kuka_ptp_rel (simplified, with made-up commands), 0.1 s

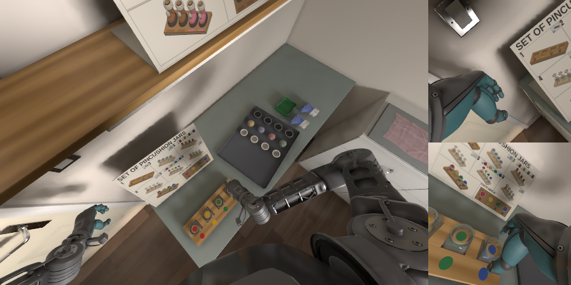R joints 32 52 -108 130 -21 -72 92, 219 -115 94, 1 -1 -100, 96 28 0, 50, tips 15 3 125, 15 93 126, 6 44 74, -10 40 66. L joints -23 117 -41 138 -12 -45 134, 296 429 209, 0 2 -100, -96 -28 -1, 29, tips 15 -25 124, 24 -69 125, 6 -69 126, -10 -40 66. Torso joints 613. Base. Head -19 69. Camera 213 -18 872, 34 -12 -93, -33 -94 0

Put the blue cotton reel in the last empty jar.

R: PTP_REL {A1 0.38, A2 0.09, A3 -0.65, A4 0.20, A5 -0.20, A6 -0.19, A7 0.36}
R: GRIP(37.6)
R: SET_thumb({thumb_x 0.0, thumb_y 4.4, thumb_z 0.3})
R: SET_index({index_x 0.0, index_y -2.9, index_z 0.3})
L: PTP_REL {A1 -0.03, A2 -0.04, A3 0.06, A4 -0.03, A5 0.04, A6 0.00, A7 -0.04}
L: GRIP(29.4)
